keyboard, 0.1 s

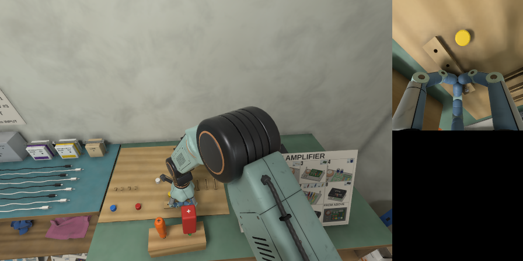R -51 741 394, 0 100 0, 87 0 50, 4, tips 0 -10 132, 9 5 132, -9 5 132. Base. Camera 762, 0 66 75, 100 0 0

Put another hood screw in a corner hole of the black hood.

> r4 x3 middle 0 -1 1
